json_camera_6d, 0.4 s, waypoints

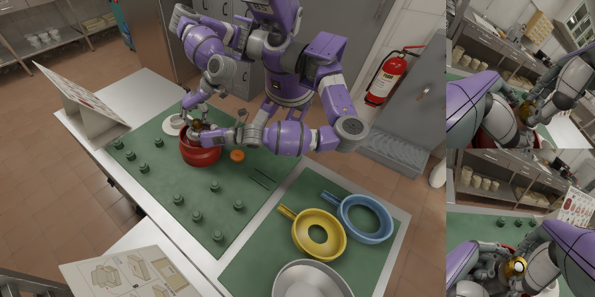R -99 -100 790, 4 64 77, -100 8 -2, 29, tips 15 24 124, 24 69 125, 6 69 125, -10 43 55. L -95 -79 808, -56 -39 73, 80 -47 36, 26, tips 15 -18 124, 15 -74 126, 6 -44 64, -10 -42 57. Base. Camera 1585, -4 -64 -77
{"right": {"position": [-0.099, -0.100, 0.790], "rotation": [0.075, 0.764, -0.640, -0.997, 0.080, -0.021], "gripper": 0.029, "thumb": [0.015, 0.024, 0.124], "index": [0.024, 0.069, 0.125], "middle": [0.006, 0.069, 0.125], "ring": [-0.010, 0.043, 0.055]}, "left": {"position": [-0.095, -0.079, 0.808], "rotation": [-0.205, -0.790, -0.578, 0.804, -0.472, 0.360], "gripper": 0.026, "thumb": [0.015, -0.018, 0.124], "index": [0.015, -0.074, 0.126], "middle": [0.006, -0.044, 0.064], "ring": [-0.010, -0.042, 0.057]}, "base": [0.000, 0.000, 0.000]}

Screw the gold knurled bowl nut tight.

{"right": {"position": [-0.099, -0.100, 0.790], "rotation": [0.653, 0.567, -0.502, -0.757, 0.519, -0.398], "gripper": 0.034, "thumb": [0.015, 0.021, 0.124], "index": [0.024, 0.071, 0.125], "middle": [0.007, 0.071, 0.125], "ring": [-0.010, 0.042, 0.055]}, "left": {"position": [-0.095, -0.079, 0.809], "rotation": [-0.206, -0.790, -0.578, 0.804, -0.473, 0.361], "gripper": 0.011, "thumb": [0.015, -0.025, 0.123], "index": [0.016, -0.066, 0.125], "middle": [0.006, -0.044, 0.064], "ring": [-0.010, -0.042, 0.057]}, "base": [0.000, 0.000, 0.000]}
